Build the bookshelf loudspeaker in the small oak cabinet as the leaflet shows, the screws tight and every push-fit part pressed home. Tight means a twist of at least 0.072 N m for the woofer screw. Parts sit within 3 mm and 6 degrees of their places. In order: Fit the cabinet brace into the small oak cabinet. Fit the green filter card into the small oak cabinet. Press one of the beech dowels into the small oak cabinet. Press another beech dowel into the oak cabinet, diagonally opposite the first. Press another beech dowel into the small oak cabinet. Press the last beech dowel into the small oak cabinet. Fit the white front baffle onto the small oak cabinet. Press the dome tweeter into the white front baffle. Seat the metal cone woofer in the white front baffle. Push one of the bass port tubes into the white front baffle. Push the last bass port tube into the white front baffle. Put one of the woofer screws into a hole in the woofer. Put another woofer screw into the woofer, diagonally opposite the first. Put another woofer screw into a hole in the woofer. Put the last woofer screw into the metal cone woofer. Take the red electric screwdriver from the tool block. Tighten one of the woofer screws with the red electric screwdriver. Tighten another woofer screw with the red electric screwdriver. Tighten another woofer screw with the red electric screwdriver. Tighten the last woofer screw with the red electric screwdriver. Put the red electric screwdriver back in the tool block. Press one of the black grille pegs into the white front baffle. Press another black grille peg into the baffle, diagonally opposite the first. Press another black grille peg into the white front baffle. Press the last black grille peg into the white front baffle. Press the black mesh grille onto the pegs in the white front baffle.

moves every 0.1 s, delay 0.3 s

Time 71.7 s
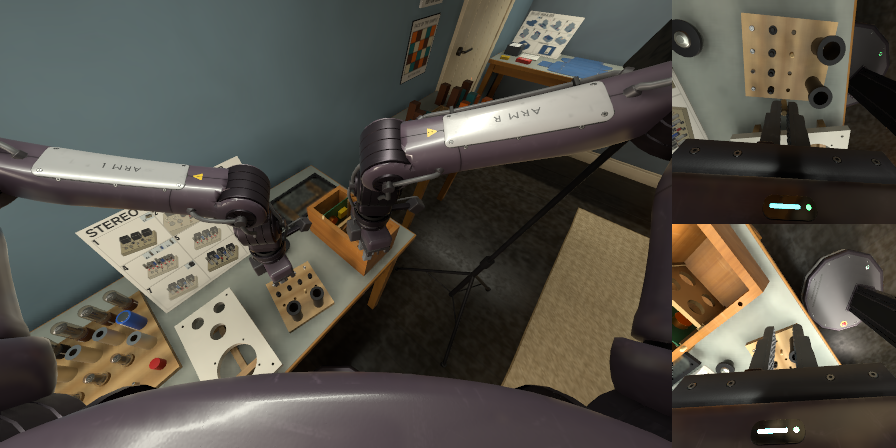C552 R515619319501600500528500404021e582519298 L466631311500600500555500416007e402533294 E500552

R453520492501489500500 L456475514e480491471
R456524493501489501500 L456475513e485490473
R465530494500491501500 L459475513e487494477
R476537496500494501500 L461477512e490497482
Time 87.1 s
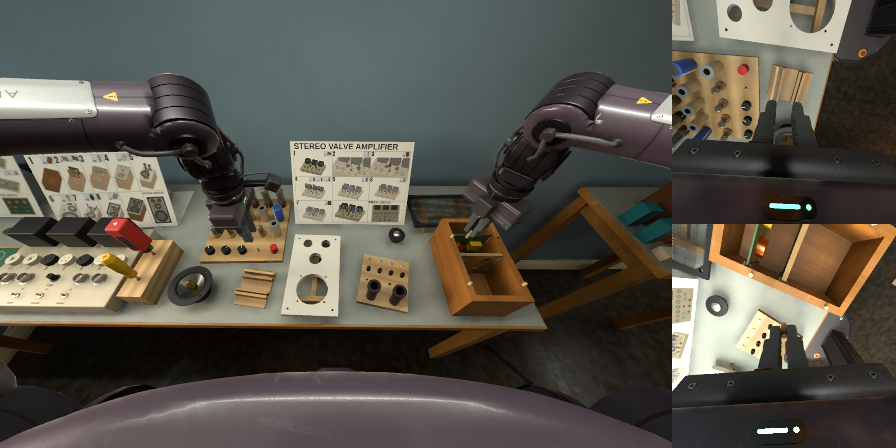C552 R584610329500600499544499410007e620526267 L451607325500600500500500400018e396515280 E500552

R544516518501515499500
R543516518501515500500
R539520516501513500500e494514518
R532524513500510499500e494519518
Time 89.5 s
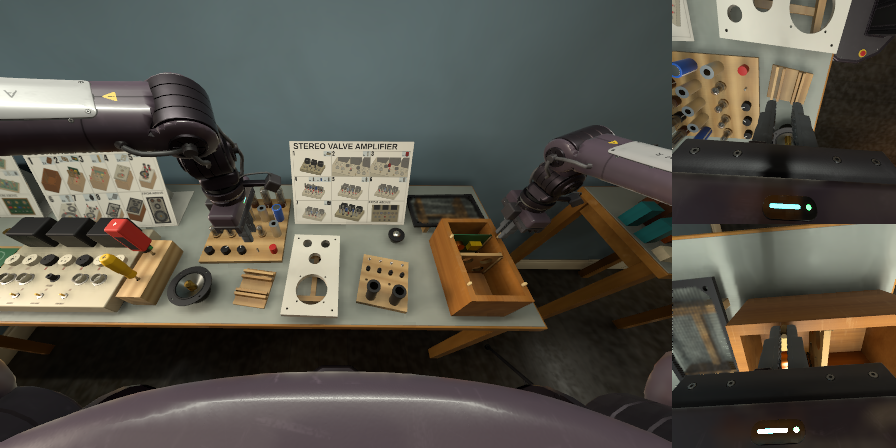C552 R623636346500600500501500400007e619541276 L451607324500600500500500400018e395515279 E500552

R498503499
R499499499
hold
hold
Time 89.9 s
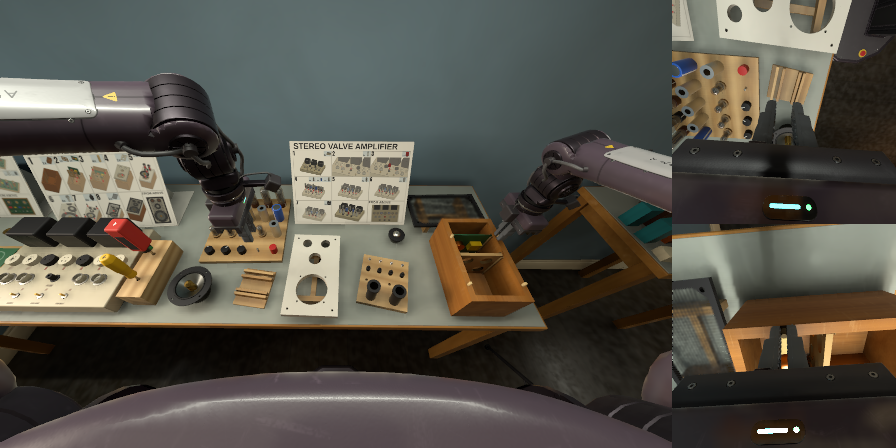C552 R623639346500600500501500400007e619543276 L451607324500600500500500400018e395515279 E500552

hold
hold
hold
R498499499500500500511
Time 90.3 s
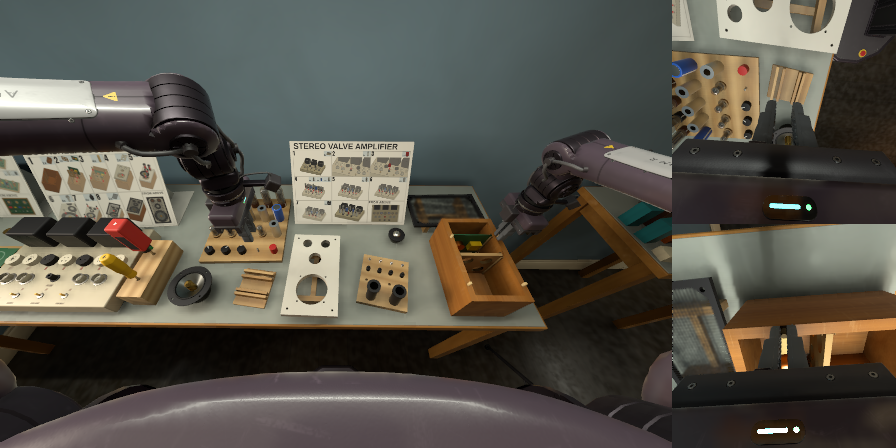C552 R623639346500600500501500400007e619543276 L451607324500600500500500400018e395515279 E500552

hold
hold
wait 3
R500497498 L498500498
R500489498 L492500498
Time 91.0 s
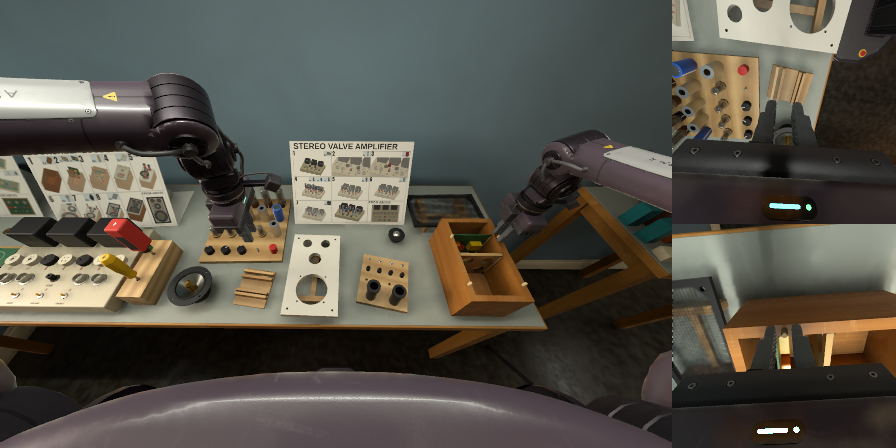C552 R623639346500600500501500400018e619543276 L451607324500600500500500400018e395515279 E500552

R497480498 L484500499
R485475497500500500503 L474500498
R471476496500500500505 L466500498
R458485494 L463500497
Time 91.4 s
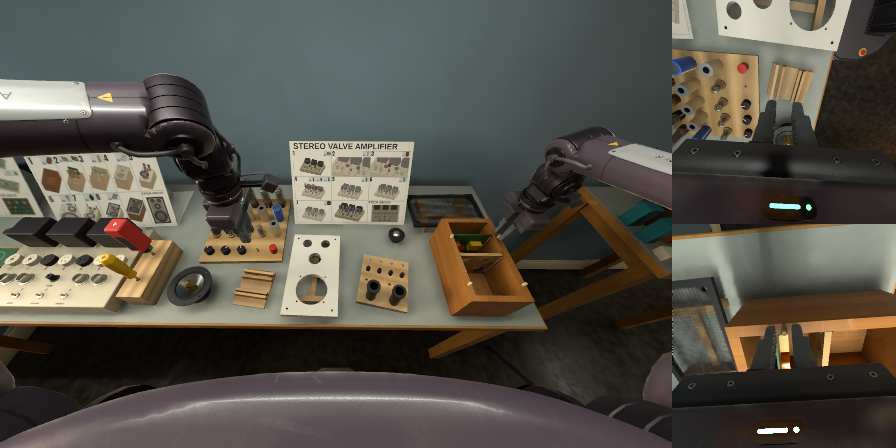C552 R623636346500600500501500400018e619542275 L449607324500600500500500400018e394516278 E500552

R449495492500501500508 L465500498e487506485
R446500492 L473501499e492503489
R447501492500501500503 L483500499
R447501492e489496515 L492500498
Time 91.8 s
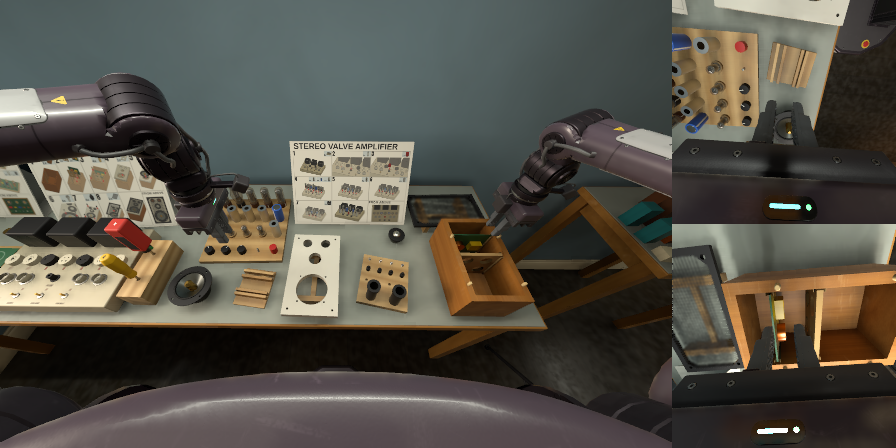C552 R609628344500600500500500400026e620539274 L435607324500600500500500400018e387519272 E500552

R447500492500500500503
R447499493
R446500492 L500499499
R446500492500501501500e476492524
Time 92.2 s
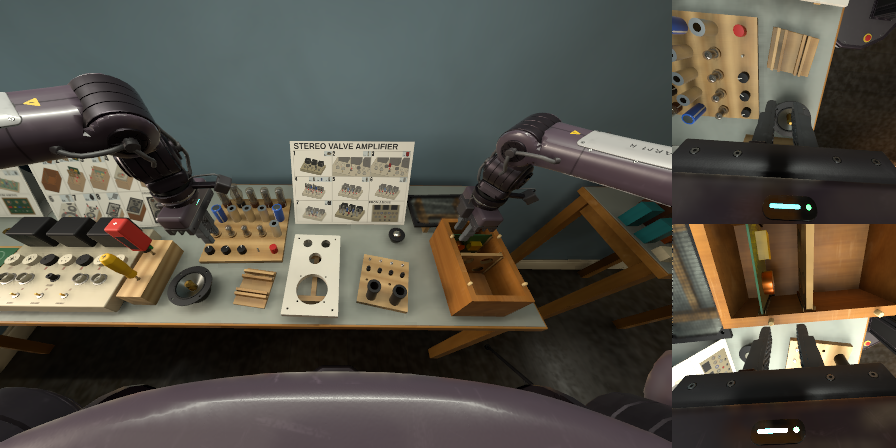C552 R586629341500600500499500400032e618538277 L429607324500600500500500400018e384521267 E500552

R447500492500501501506e473488524
R447500492e470492525
R447500492
R446500492
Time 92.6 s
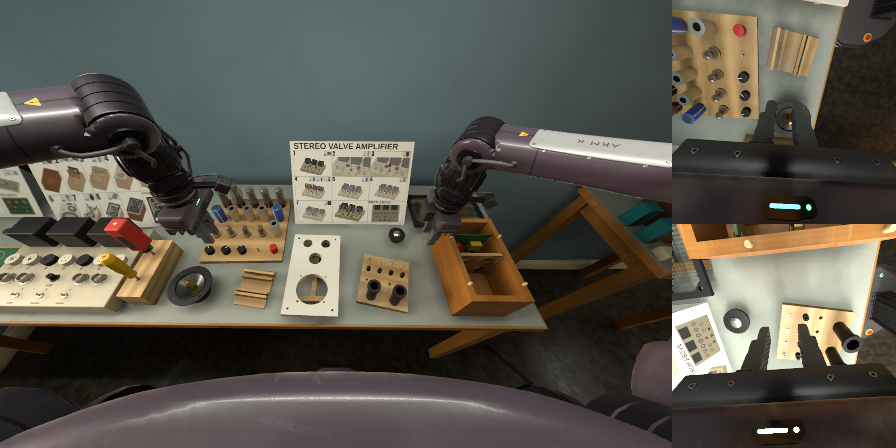C552 R562629338500600500498500400037e611536285 L429607324500600500500500400018e384520267 E500552

R447500493500501500505
R447500493e459496522
R447500492500500500503e455491519
R447500492500500501500e456496516
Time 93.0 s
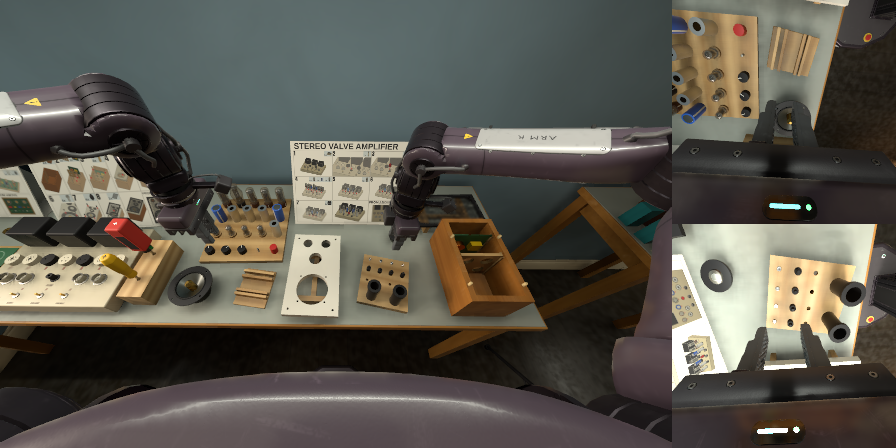C552 R538629335500600500498500400043e598534296 L429607324500600500500500400018e384520267 E500552

R447500492500501501503e457503514
R448500493e455505512
R449501493500500500503e454506509
R451507493e454509506
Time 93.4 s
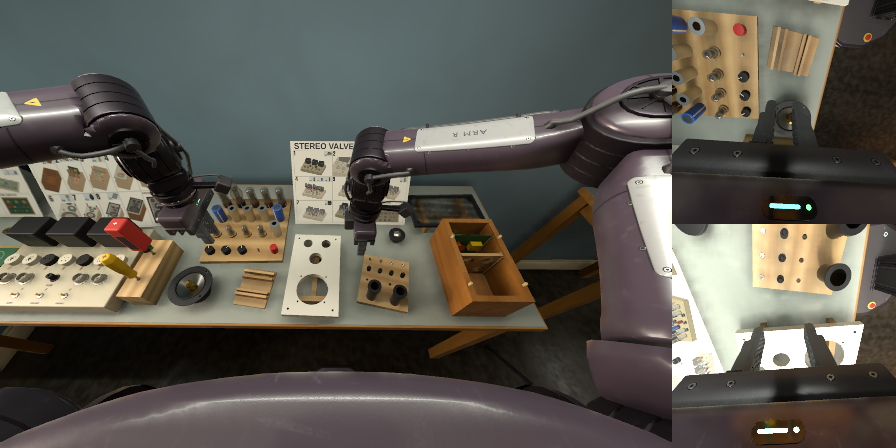C552 R515629332500600500497500400049e580532304 L429607324500600500500500400018e384520267 E500552

R456516493
R468527494
R481535496
R493532498
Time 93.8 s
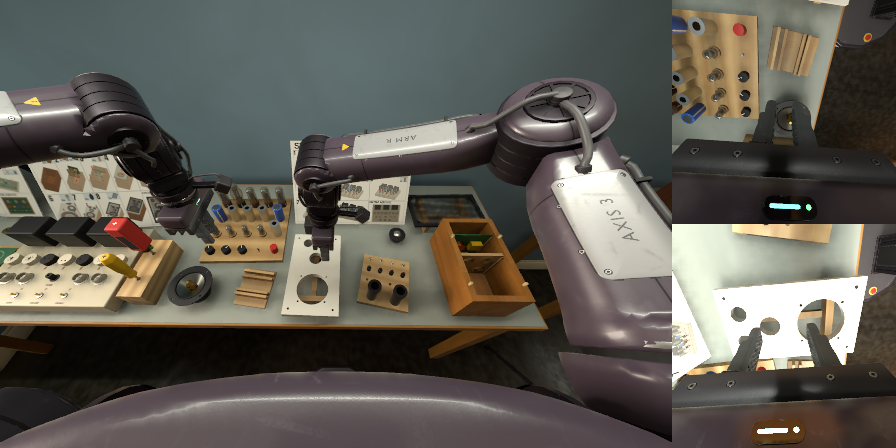C552 R492632330501600500497500400052e560535308 L429607324500600500500500400018e385520267 E500552

R499522499
R502511499
hold
hold
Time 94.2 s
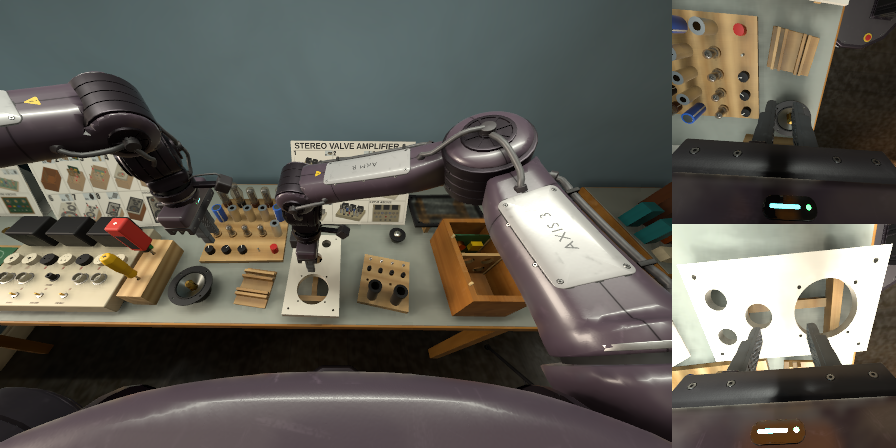C552 R484645329501600500497500400052e549544309 L430607324500600500500500400018e385520267 E500552

hold
hold
hold
R502499499 L502499499
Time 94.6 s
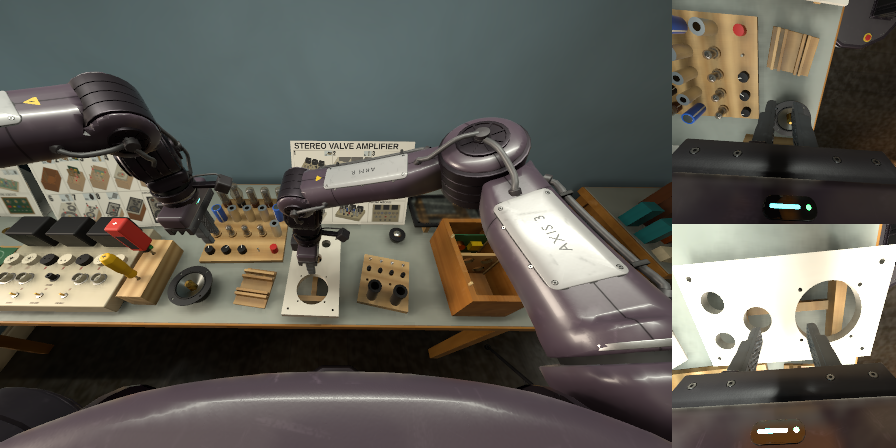C552 R484647329500600500497500400052e548546309 L429607324500600500500500400018e385520267 E500552

R503499499 L503499499
L502499499
hold
hold
R501506499
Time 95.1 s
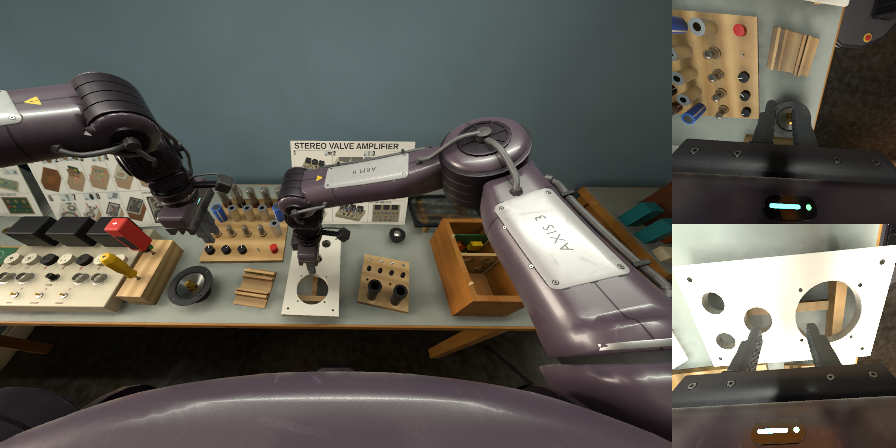C552 R485647329500600500497500400052e549546309 L430607324500600500500500400018e385520267 E500552

R501514499500501501500
R501519499
R501519499
R501517499e493509499
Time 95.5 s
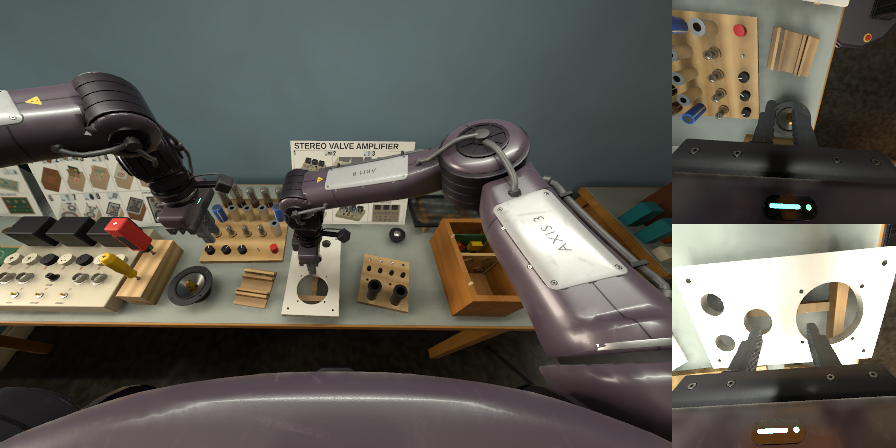C552 R485650329500600500496500400052e549548309 L430607324500600500500500400018e385520267 E500552

R501514499e493506499
R501512499
R501509498
R501505498
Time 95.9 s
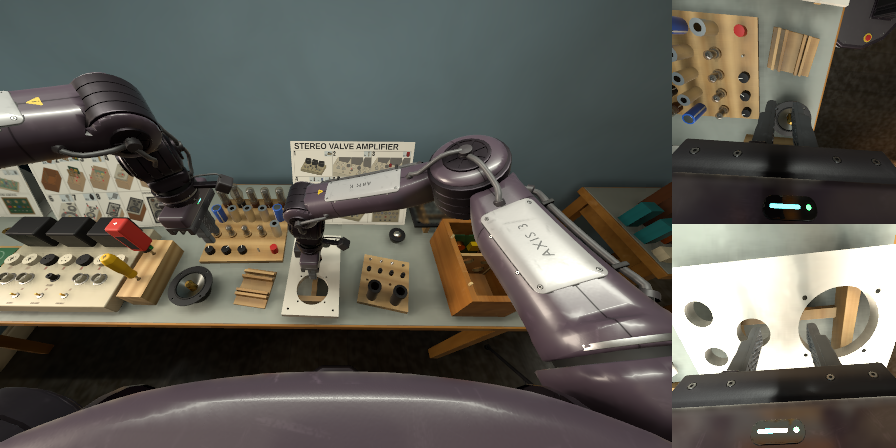C552 R485658329500600500496500400052e547552309 L430607324500600500500500400018e385520267 E500552

hold
hold
R501499499500500500460
R501499499500500500460
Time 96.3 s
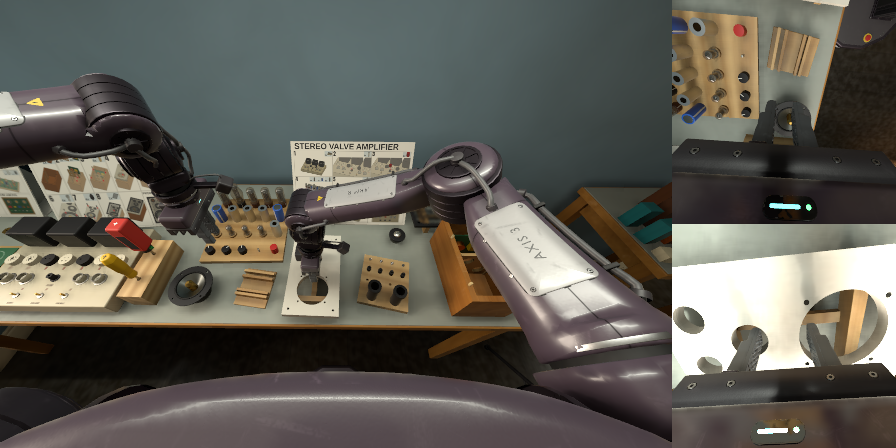C552 R485661329500600500496500400052e546554309 L430607324500600500500500400018e385520267 E500552

R501499499500500500460
hold
R501499499500500500460
R501499499500500500490
R501498499500500500490
R501490499500500500490
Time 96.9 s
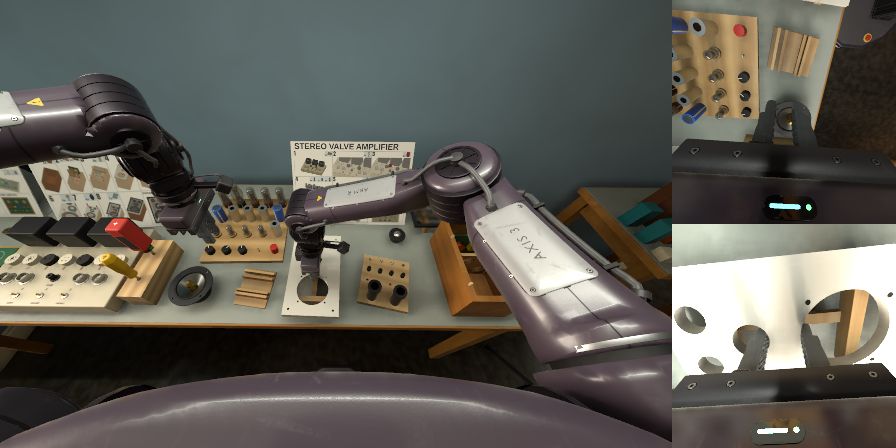C552 R485661329500600500496500400036e546554309 L430607324500600500500500400018e385520267 E500552

R501479499
R501466499
R502454499
R503448499
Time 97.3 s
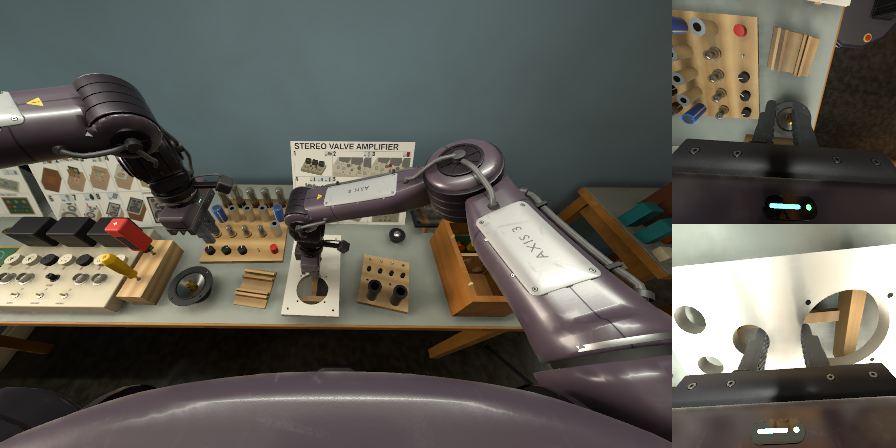C552 R485659329500600500496500400036e546553309 L430607324500600500500500400018e385520267 E500552

R506449499e511471498
R520457500e521472497
R535467500
R546481500
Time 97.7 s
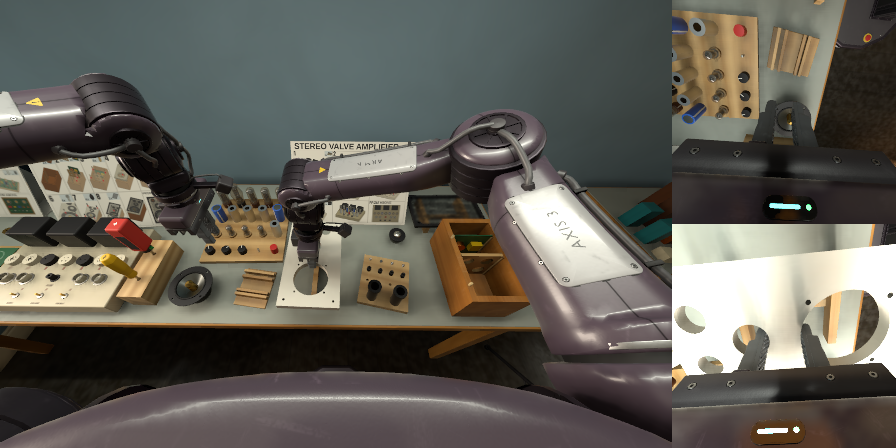C552 R485640329500600500496500400036e551543309 L430607324500600500500500400018e385520267 E500552

R552492500
R553498500
R552498500500499500500e542494488
R552497500
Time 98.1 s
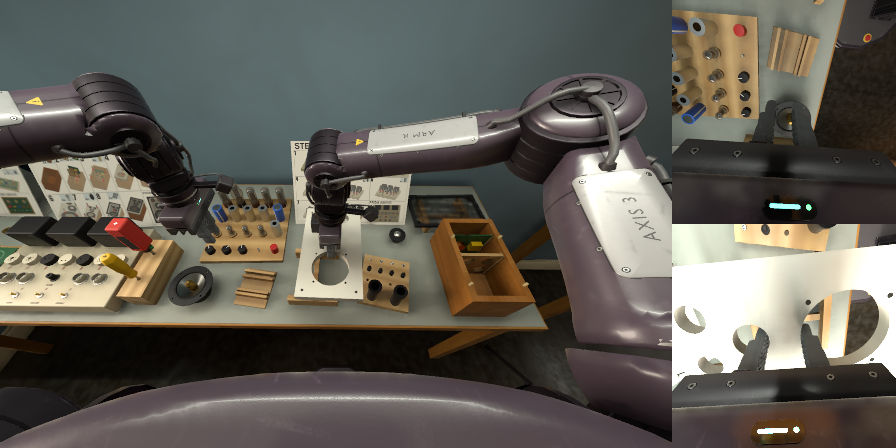C552 R501628329500600500496500400036e565533307 L430607324500600500500500400018e385520267 E500552

R552497500
R552497500
R552497500
R552497500e531498478
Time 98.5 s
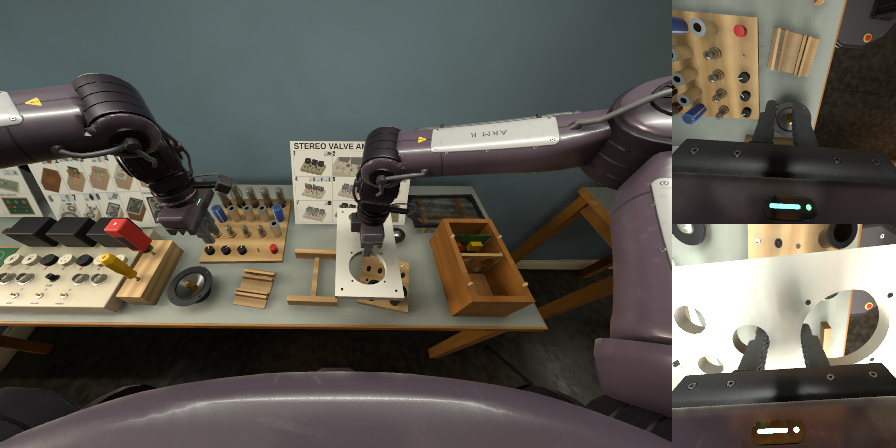C552 R526628330499600500497500400036e589532300 L429607324500600500500500400018e384520267 E500552

R552497500e530498476
R552497500e529501475
R552497500e526503475
R552497500500499499500e522502476
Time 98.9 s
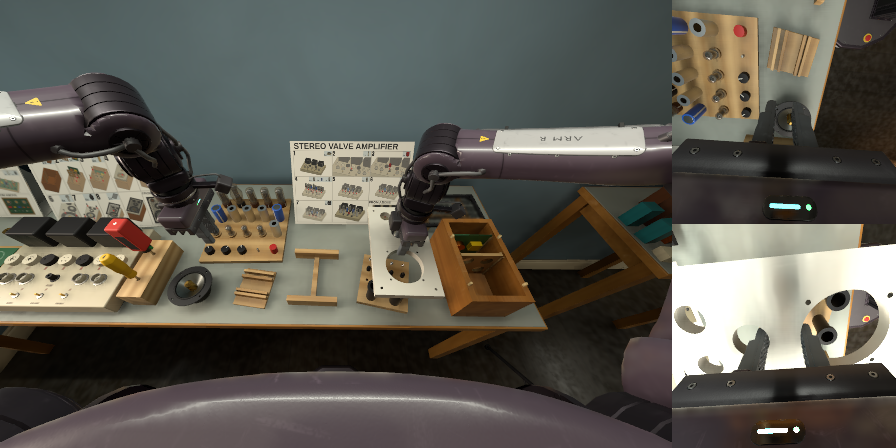C552 R546627330499600500497500400036e601531292 L429607324500600500500500400018e384520267 E500552

R552497500
R551497501
R551497501
R552497500
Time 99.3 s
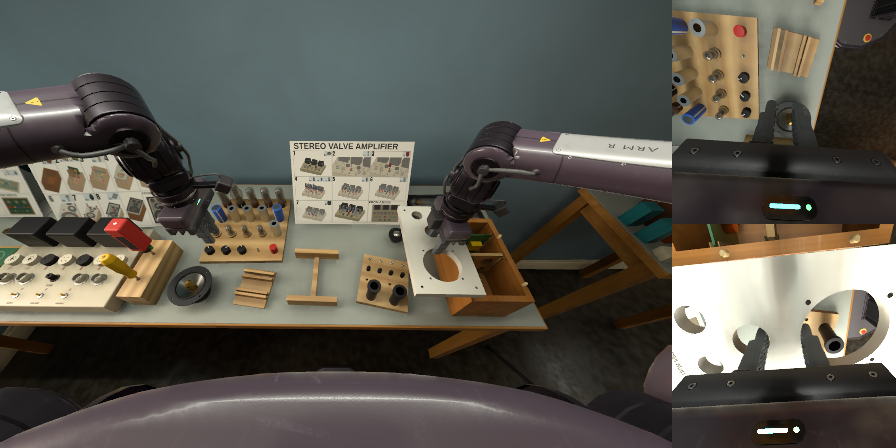C552 R569627331500600500499500400036e614532280 L429607324500600500500500400018e384520267 E500552

R551498500e511504482
R546503500e507504488
R538510500500500500500e504505494
R522514500e501505500
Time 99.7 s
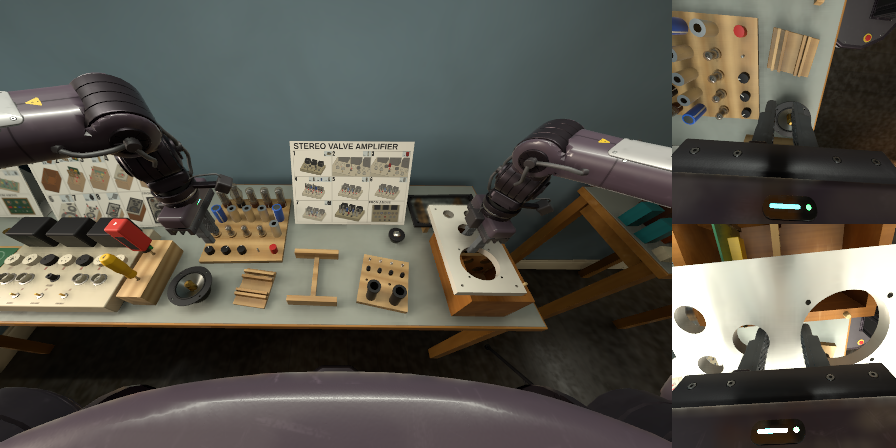C552 R592627332500600499499499400036e622536269 L429607324500600500500500400018e384520267 E500552

R508514500e499504504
R500508499e498502505
Re498499504
hold
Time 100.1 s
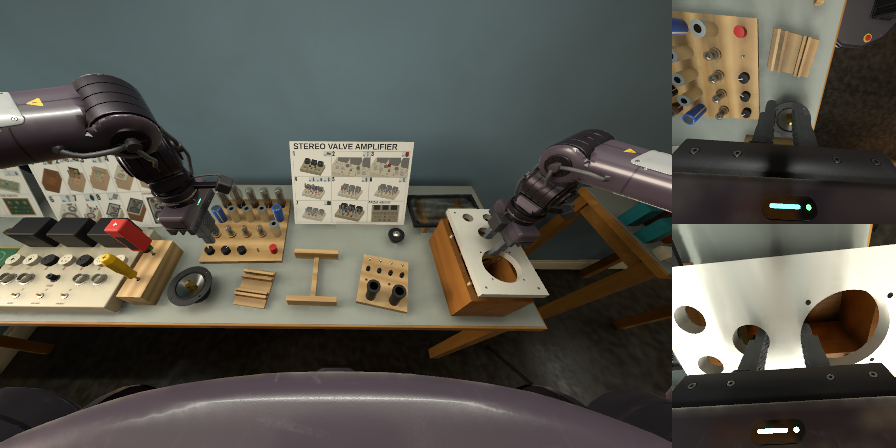C552 R606633332499600499499499400036e624539265 L429607324500600500500500400018e384520267 E500552

hold
hold
hold
R498498499
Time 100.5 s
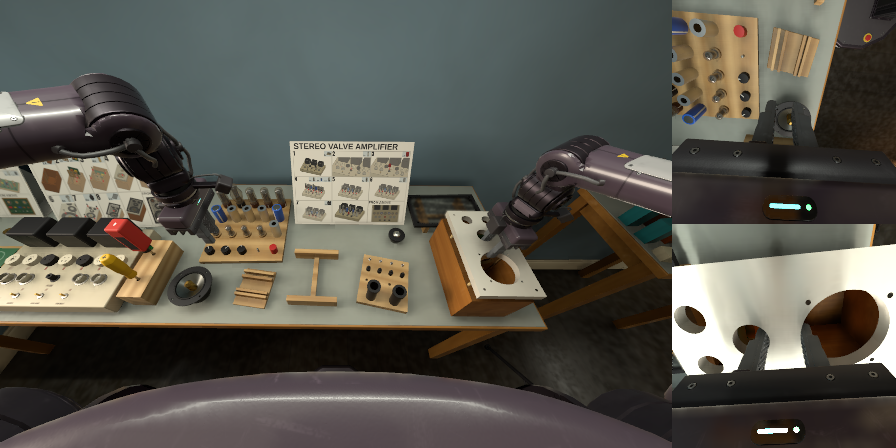C552 R606634332499600499499499400036e625539265 L429607324500600500500500400018e384520267 E500552

R497498499
hold
hold
R499497498
hold
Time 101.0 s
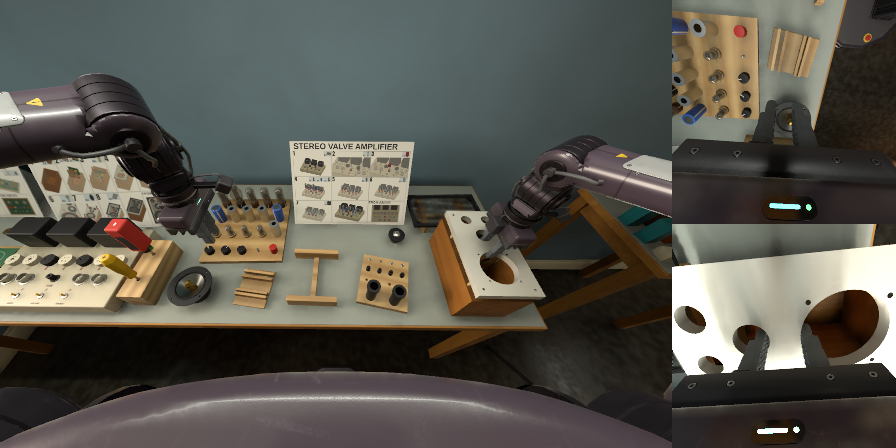C552 R605634332499600499499499400036e624539265 L429607324500600500500500400018e384520267 E500552

R499498499
R500501499
R500503499
R499503499e499506504
R499503499
R500503498
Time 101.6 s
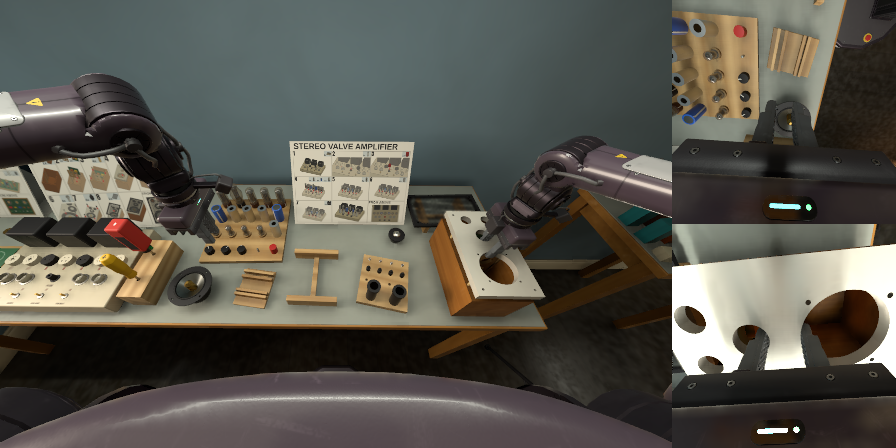C552 R605634332499600499499499400036e624539265 L429607324500600500500500400018e384520267 E500552

R500503498
R499503498
R499503499
R499503499
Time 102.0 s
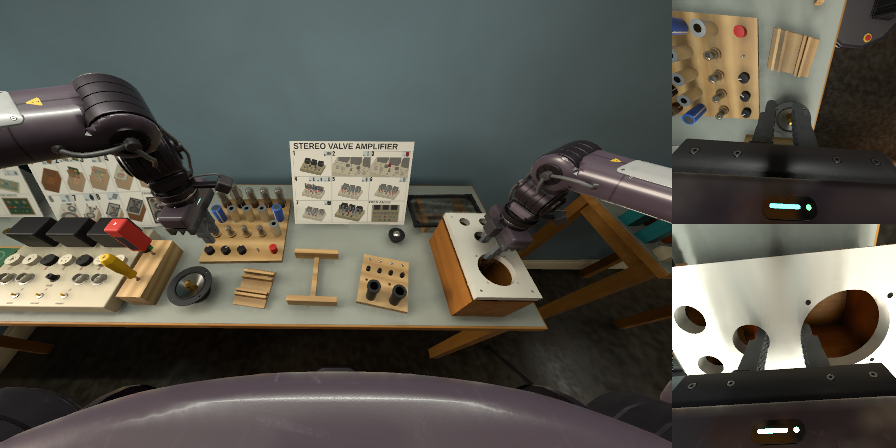C552 R605637332499600499499499400036e624541266 L429607324500600500500500400018e384520267 E500552

R499502498
R499502498
hold
hold
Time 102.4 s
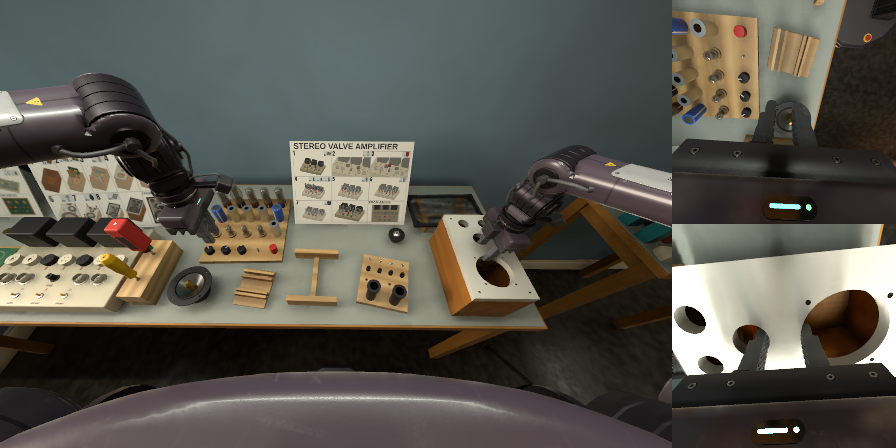C552 R606639332500600500499500400036e624541266 L429607324500600500500500400018e384520267 E500552

R500498499
hold
hold
hold
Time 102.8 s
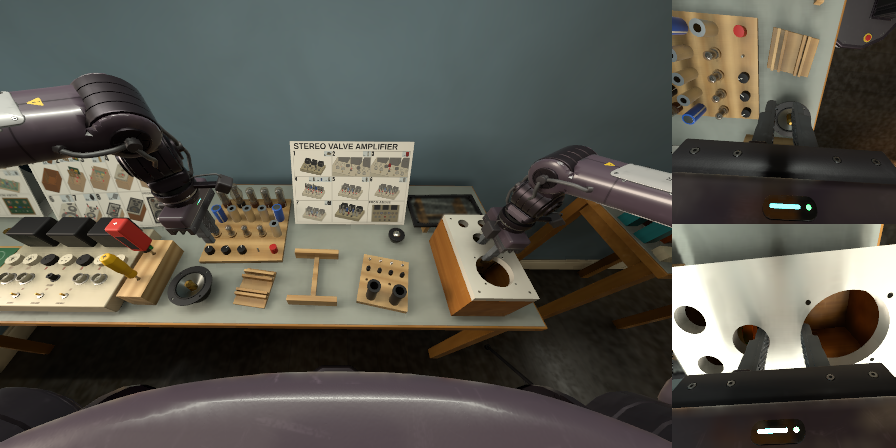C552 R606639333500600500499500400036e624541267 L429607324500600500500500400018e384520268 E500552

hold
R499499499500500500516
hold
hold
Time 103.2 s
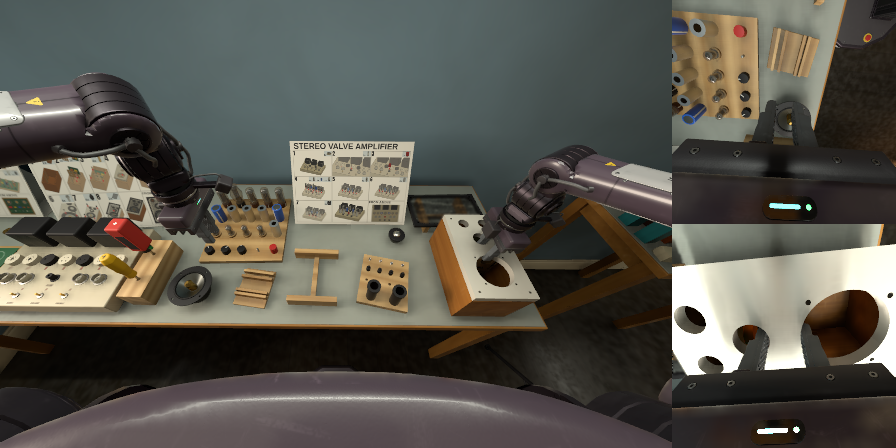C552 R606639332500600500499500400036e624541266 L429607324500600500500500400018e384520267 E500552

hold
hold
hold
R500497498
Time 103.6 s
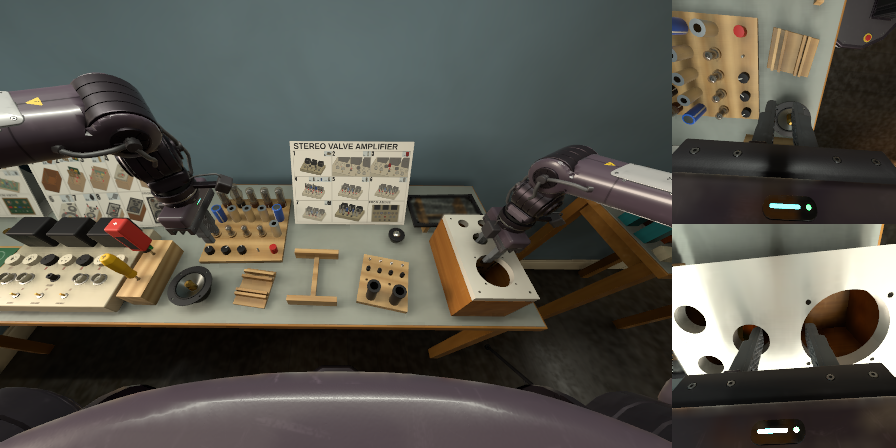C552 R606639333499600500499500400052e624541267 L429607324500600500500500400018e384520268 E500552

R499491497
R499481498
R499470498
R495465501500500500503
R488465506
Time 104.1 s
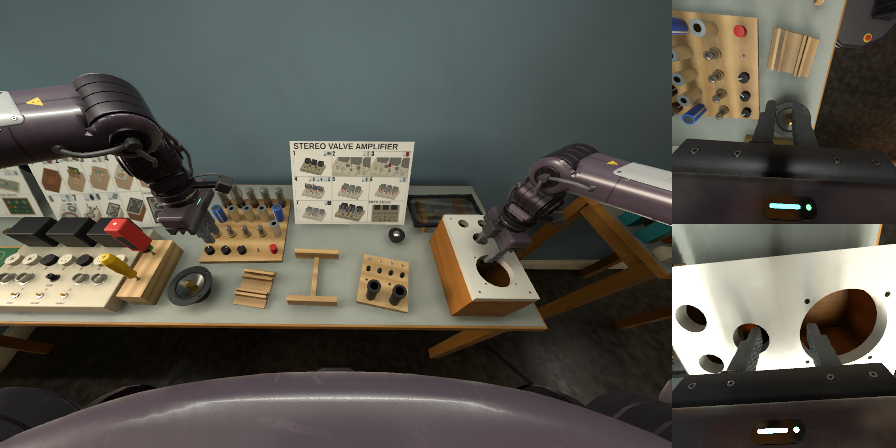C552 R605636332500600499499499400052e625541265 L429607324500600500500500400018e384520267 E500552

R478476514500499500507
R467494522e481487531
R460507526500500499506
R458510527
